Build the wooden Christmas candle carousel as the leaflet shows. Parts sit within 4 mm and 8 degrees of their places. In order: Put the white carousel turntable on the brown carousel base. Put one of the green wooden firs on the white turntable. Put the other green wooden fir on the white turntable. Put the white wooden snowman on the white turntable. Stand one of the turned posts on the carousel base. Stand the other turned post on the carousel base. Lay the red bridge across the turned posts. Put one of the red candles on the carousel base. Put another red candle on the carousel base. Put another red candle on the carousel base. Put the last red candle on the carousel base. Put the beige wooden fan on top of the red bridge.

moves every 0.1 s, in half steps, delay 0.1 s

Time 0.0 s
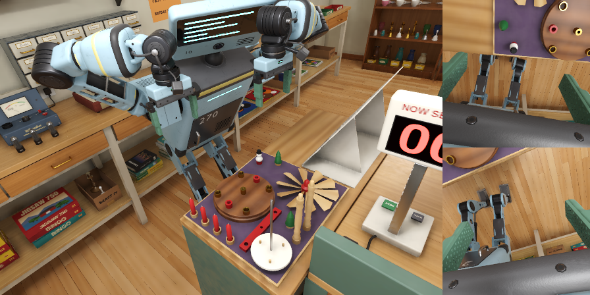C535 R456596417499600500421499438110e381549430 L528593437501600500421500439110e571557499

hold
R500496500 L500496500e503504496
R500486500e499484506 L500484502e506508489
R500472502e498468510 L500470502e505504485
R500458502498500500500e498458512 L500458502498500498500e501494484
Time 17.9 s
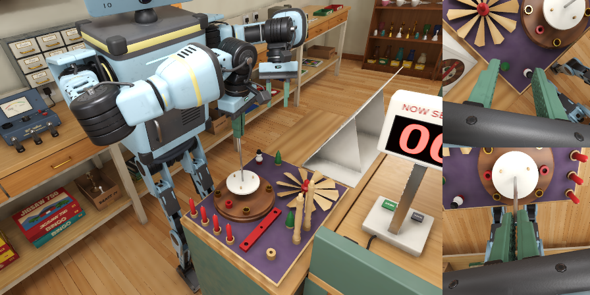C535 R499602405496600502442499418005e433558368 L531600438493593464402500519039e565564527

R500510502
R500512500
R500514500
R500516500500500500500
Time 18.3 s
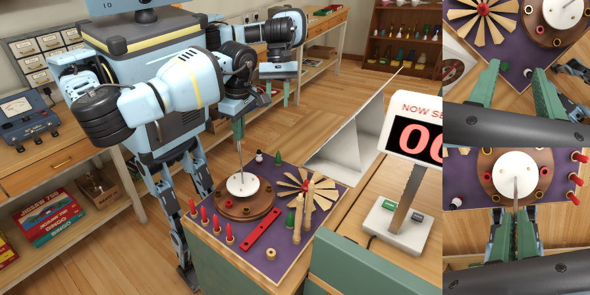C535 R499604405495600502442499418005e433559368 L531600438493593464402500519039e565564527

R500516500
R500510500
R500506500
hold
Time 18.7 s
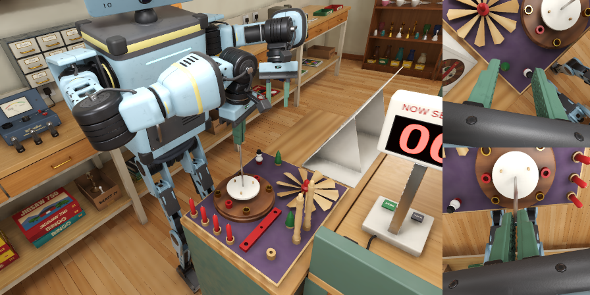C535 R499607405495600502442499418005e433560368 L531600438493593464402500519039e565564527

hold
hold
R500500500500500500521
hold
hold
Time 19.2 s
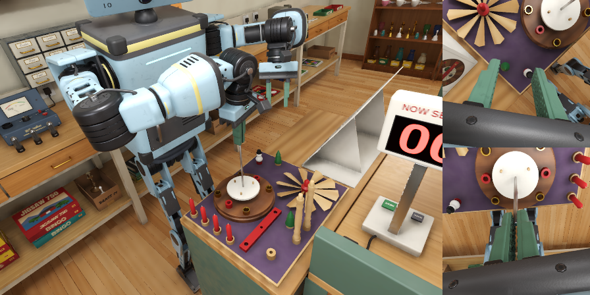C535 R499607405495600502442499418007e433561368 L531600438493593464402500519039e565564527

hold
hold
hold
R500484500
R505466497498498498513
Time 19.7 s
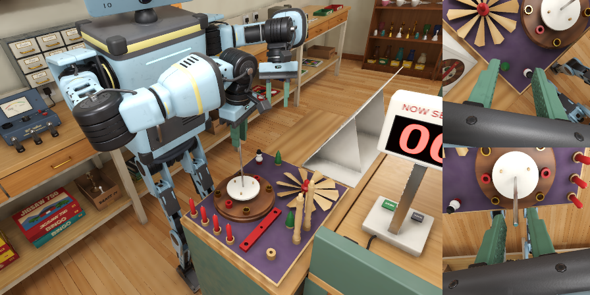C535 R499607405495600502442499418026e433561368 L531600438493593464402500519039e565564527

R520462481495492493500
R533474466492486488500
R546502452491482484500
R554530443490478480500e496510497
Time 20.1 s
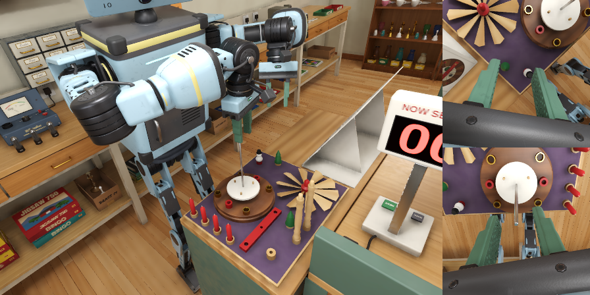C535 R504601400502600498449499414039e434558369 L531600438493593464402500519039e565564527

R554556441488476477500
R551570446488476475500
R546582452490476476500
R543582455490476476500
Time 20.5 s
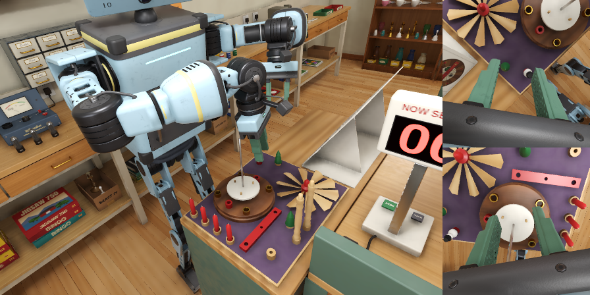C535 R514611390516598493463499407039e432563368 L531600438493593464402500519039e565564527

R543584457491476474500
R542584461493476472500e481552494
R541580465495478475500e484550497
R538572469496480477500e487550502
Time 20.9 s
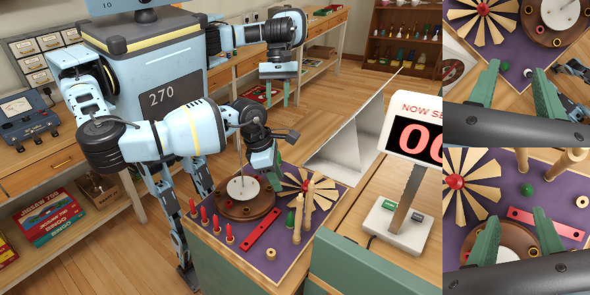C535 R524629381535593492481499402039e429574366 L531600438493593464402500519039e565564527

R529562477497482481500e491546502
R522540482499488486500e491530502
R510524492500494492500
hold
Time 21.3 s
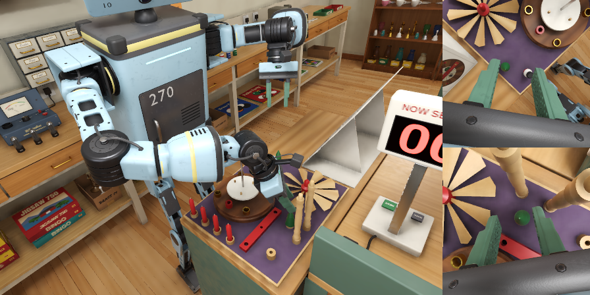C535 R531642375549587496494499400039e428584367 L531600438493593464402500519039e565564527

hold
hold
R500524500
R502546502500498498500
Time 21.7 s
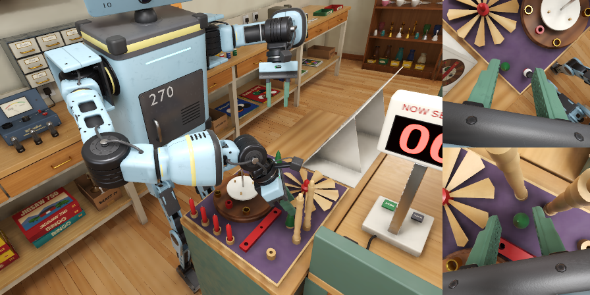C535 R531643375550587496494499400039e427585367 L531600438493593464402500519039e565564527

R502562502
R500558500
R498544500
R500526500
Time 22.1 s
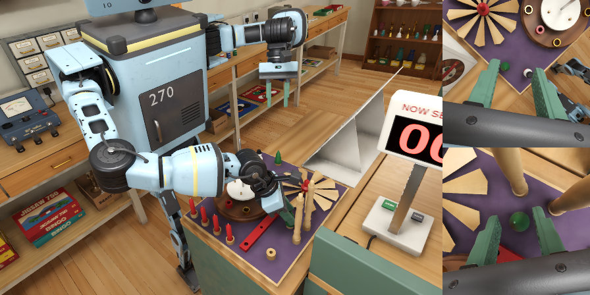C535 R531655376550586497495499400039e428592369 L531600438493593464402500519039e565564527

hold
hold
R500500500500500500461
hold
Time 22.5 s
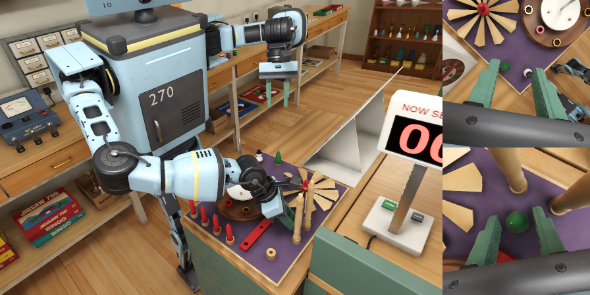C535 R531657375550586497495499400039e428592370 L531600438493593464402500519039e565564527

hold
hold
hold
hold
R498486502500498500500
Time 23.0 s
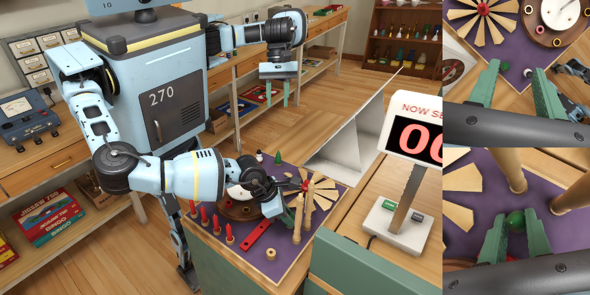C535 R531657375550586497495499400022e428592370 L531600438493593464402500519039e565564527

R493468503500494500500
R482454507500484500500e481470480
R467448514500476500500
R455446522500470500500
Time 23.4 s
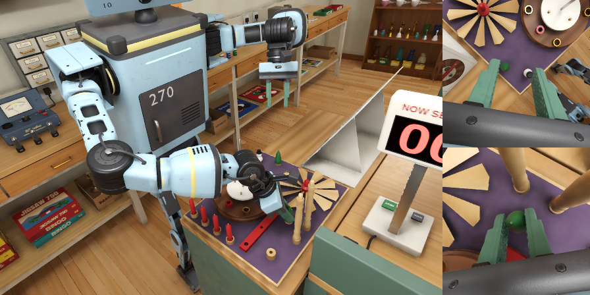C535 R528650377550586501503499400022e424587366 L532600438493593464402500519039e565564527

R446446526500466500500
R437446533500464502500
R432450538502466502500
R428460545502464500500e445476479
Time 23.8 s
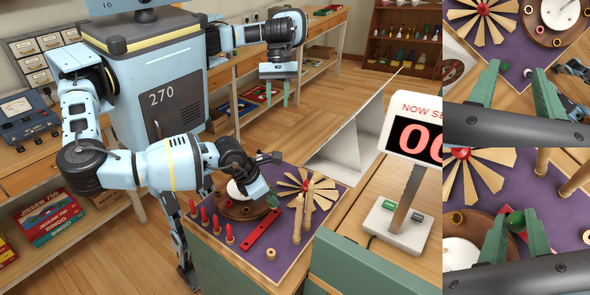C535 R518640382549587511525498403022e415583361 L531600438493593464402500519039e565564527

R429472552500464500500
R435494555500466502500
R447516553502470502500
R466530538502478500500
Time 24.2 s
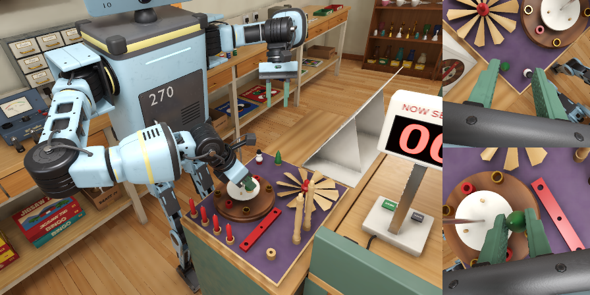C535 R501635394543587524551499414022e403581358 L531600438493593464402500519039e565564527

R483534523500484500500
R494522509
hold
hold
